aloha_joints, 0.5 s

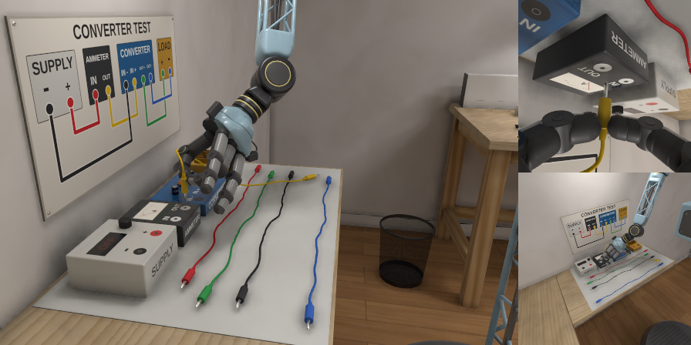R joints 22 79 27 114 -42 -35 -124, 666 218 104, 46 64 -62, -80 60 1, 5, tips 0 -15 159, 30 95 177, 0 13 161, -30 108 170. Torso joints 842. Camera 332 932 408, 24 -91 -35, -97 -26 0
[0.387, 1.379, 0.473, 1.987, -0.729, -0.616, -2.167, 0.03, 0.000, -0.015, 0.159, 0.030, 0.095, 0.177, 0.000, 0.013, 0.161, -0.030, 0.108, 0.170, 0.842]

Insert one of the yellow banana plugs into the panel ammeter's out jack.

[0.367, 1.387, 0.454, 1.980, -0.711, -0.649, -2.195, 0.00, 0.000, -0.001, 0.149, 0.030, 0.095, 0.177, 0.000, -0.010, 0.146, -0.030, 0.108, 0.171, 0.842]
